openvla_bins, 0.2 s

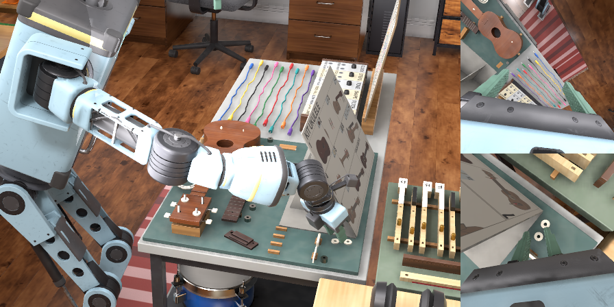R 254 191 1776, 37 63 68, 59 41 -70, 29. L -59 -443 2127, -1 87 49, -39 -46 80, 110. Base. Camera 1878, 1 -87 -49

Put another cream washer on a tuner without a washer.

128 133 131 128 128 128 66 128 128 128 128 128 128 255 128 128 128
